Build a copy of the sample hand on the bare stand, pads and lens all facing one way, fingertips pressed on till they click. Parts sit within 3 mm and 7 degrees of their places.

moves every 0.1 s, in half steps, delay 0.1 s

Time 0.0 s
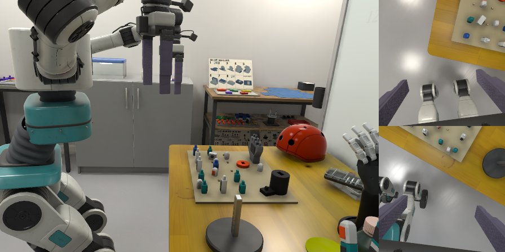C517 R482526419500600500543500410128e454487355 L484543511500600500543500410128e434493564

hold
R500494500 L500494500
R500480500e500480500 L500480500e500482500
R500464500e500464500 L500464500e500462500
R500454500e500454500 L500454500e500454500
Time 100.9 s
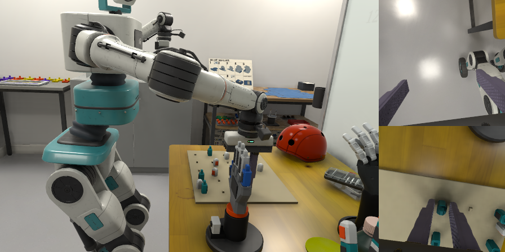C517 R546601428500600500400500490028e496513377 L470540585500600500507500400128e414504623

hold
hold
hold
R500496500
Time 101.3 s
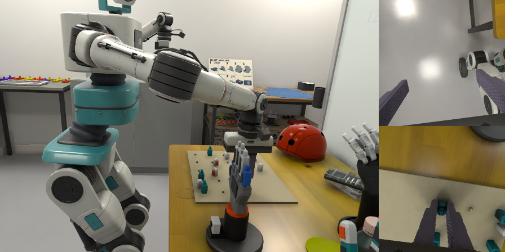C517 R546601428500600500400500490017e496513376 L470540585500600500507500400128e414504623

R500480500
R500456500
R499426493
R497402487
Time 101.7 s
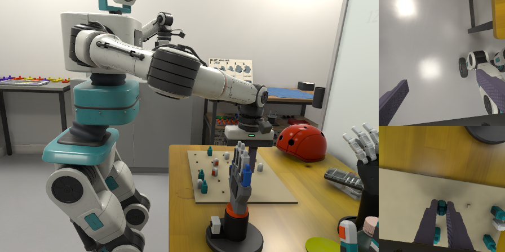C517 R546592428500600500400500490017e495509375 L470540585500600500507500400128e414504623

R494390472
R491388459
R488392446e467454470
R485398435
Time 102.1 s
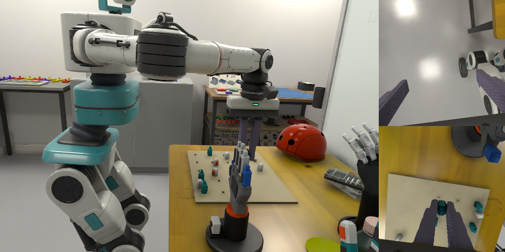C517 R544565418501600500400501490017e489500368 L470540585500600500507500400128e414504623

R484404427
R483410419
R481420411
R481428403498502501500
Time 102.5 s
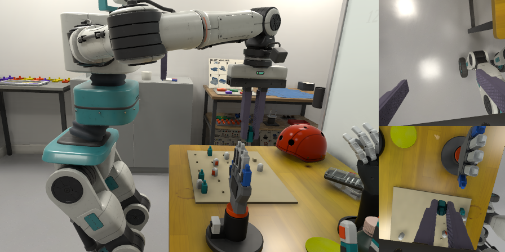C517 R540546399500600501400500490017e479495361 L470540585500600500507500400128e414504623

R480438396
R478452393
R478478396
R482504405499500498500
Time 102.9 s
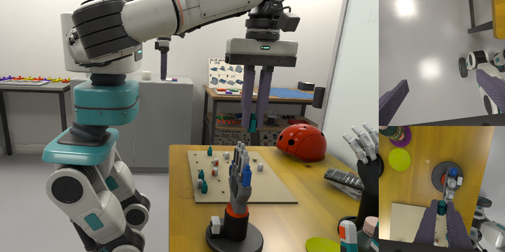C517 R535538377500600501400500491017e469495356 L470540585500600500507500400128e414504623

R487536431
R493556458
R497552482
R499538496
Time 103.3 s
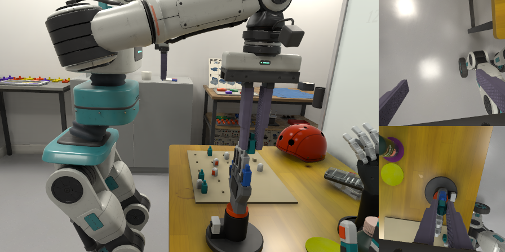C517 R534547369501600500400501491017e462498353 L470540585500600500507500400128e414504623

R500520500
hold
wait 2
R500504500500502500500
R498506501500504500500
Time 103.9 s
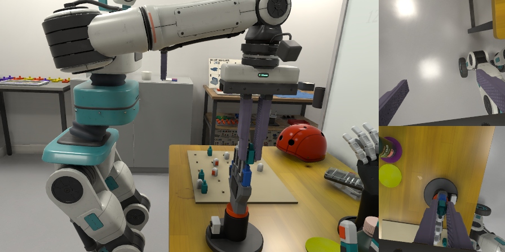C517 R534550369501600500400501491017e462499353 L470540585500600500507500400128e414504623

R498508501
R500510500
R500510500
R500510500
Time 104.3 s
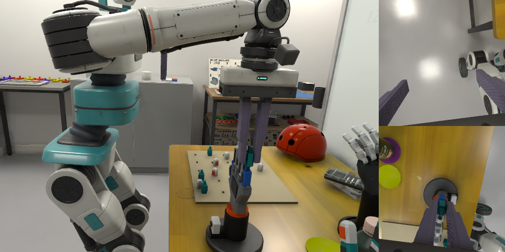C517 R534552369501600500400501493017e461499353 L470540585500600500507500400128e414504623

R500510500
R500510500
R500510500
R500510500
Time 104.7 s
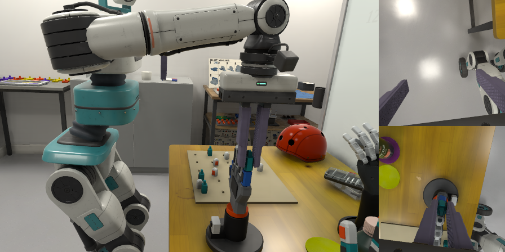C517 R534554369501600500400501493017e461499353 L470540585500600500507500400128e414504623

hold
hold
R502502499
hold
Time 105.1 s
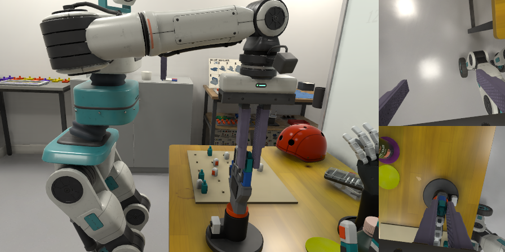C517 R534554369501600500400501493017e461499353 L470540585500600500507500400128e414504623

hold
R500502500
R500500500
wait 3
R500500500500500500515
R500500500500500500511
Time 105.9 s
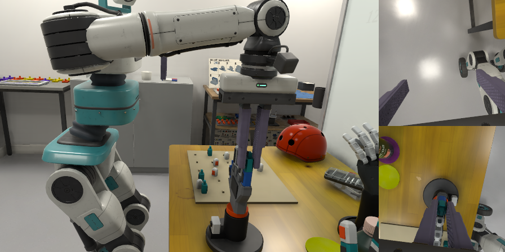C517 R534554369501600500400501493017e461499353 L470540585500600500507500400128e414504623

hold
hold
hold
R500490500
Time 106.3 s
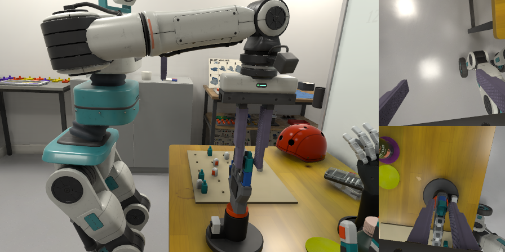C517 R534554369501600500400501493028e461499353 L470540585500600500507500400128e414504623

R500472500
R498450507
R495432516
R490440543
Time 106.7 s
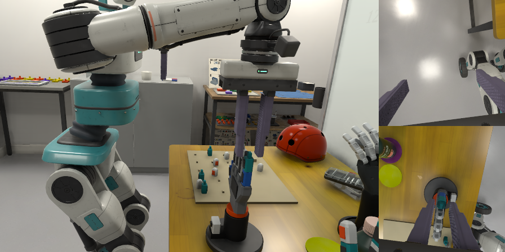C517 R533544371501600500400501493028e462498353 L470540585500600500507500400128e414504623

R483466576
R476498600500498503500
R474522611
R473540615
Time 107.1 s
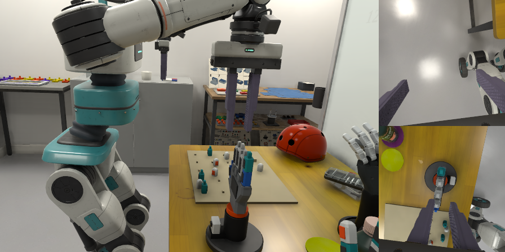C517 R529542390501600499400501492028e466497355 L470540585500600500507500400128e414504623

R471552613e527500512
R473560609e535502516
R476566607e544508521
R477574604503498500500e548508526
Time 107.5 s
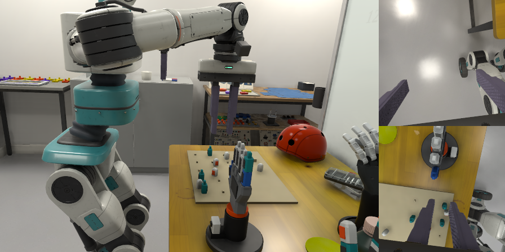C517 R523554414500600499400500492028e474498358 L470540585500600500507500400128e414504623

R476578600e553514532
R477582594
R479588587
R484586573
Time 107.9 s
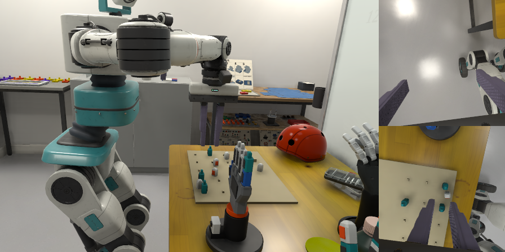C517 R518574437500600499400500491028e487502367 L470540585500600500507500400128e414505623

R487580555
R493566533
R498548517
R499528506
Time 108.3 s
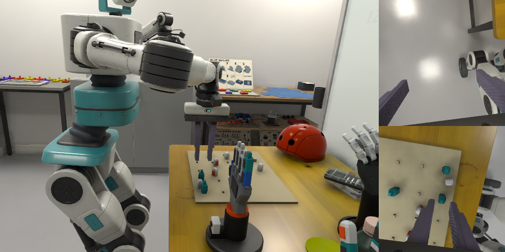C517 R516586443500600500400500491028e493509372 L470540585500600500507500400128e414505623

R500510503500498500500
R500502500
hold
hold
R500510500
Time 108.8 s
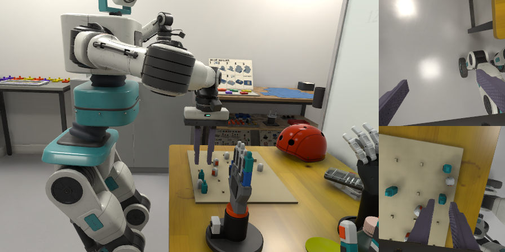C517 R516588443500600500400500490028e493509373 L470540585500600500507500400128e414505623

R498524501
R498538501
R500544503
R500542500
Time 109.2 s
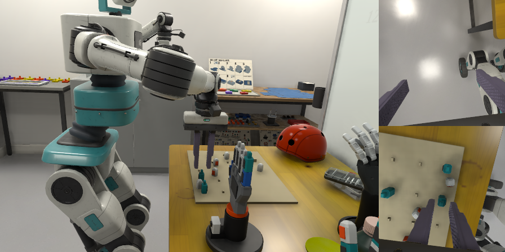C517 R516595444500600500400500490028e494513374 L470540585500600500507500400128e414505623

R500534500
R500524500
R500516500502500499472
R500508500
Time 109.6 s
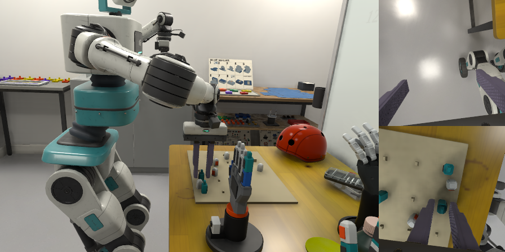C517 R516601444500600500400500490028e493516374 L470540585500600500507500400128e414505623

R500502500500500500500
hold
hold
hold
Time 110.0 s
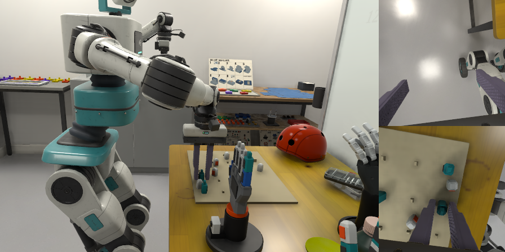C517 R516601444500600500400500490017e493516374 L470540585500600500507500400128e414505623

hold
R500488500
R500468500
R502438493e495468491
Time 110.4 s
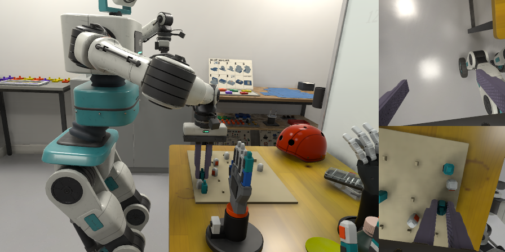C517 R516598444500600500400500490017e493514374 L470540585500600500507500400128e414505623

R504412482e487454480
R507398464e474452470
R512396447e463454463
R517400434
